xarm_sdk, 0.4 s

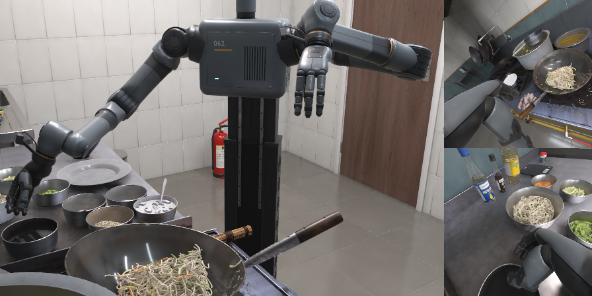R 595 -518 96, 68 11 -73, -36 -81 -46, 36, tips 17 21 124, 26 73 124, 6 73 124, -15 73 121. L 480 237 398, 0 0 -100, -100 0 0, 96, tips 17 13 122, 29 -106 123, 6 -107 125, -18 -107 121. Camera 1516 314 636, -91 -25 -32, -26 97 -1
right.set_servo_cartesian([595.3, -517.6, 95.6, -147.8, -30.9, -41.7])
right.set_gripper_position(316)
right.move_thumb(16.7, 21.0, 123.8)
right.move_index(25.9, 73.3, 124.4)
right.move_middle(5.6, 73.2, 124.5)
right.move_ring(-14.9, 73.1, 121.2)
left.set_servo_cartesian([480.2, 237.1, 398.4, -180.0, 0.0, -90.0])
left.set_gripper_position(850)
left.move_thumb(16.9, 12.6, 122.0)
left.move_index(29.1, -106.0, 123.5)
left.move_middle(5.6, -106.9, 124.6)
left.move_ring(-18.0, -107.0, 121.0)

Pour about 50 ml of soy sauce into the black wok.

right.set_servo_cartesian([595.5, -517.0, 54.5, -147.7, -30.9, -41.8])
right.set_gripper_position(210)
right.move_thumb(16.7, 26.0, 123.8)
right.move_index(25.7, 67.1, 124.4)
right.move_middle(5.6, 67.2, 124.5)
right.move_ring(-14.7, 66.6, 121.2)
left.set_servo_cartesian([480.4, 237.0, 398.3, -180.0, 0.0, -90.0])
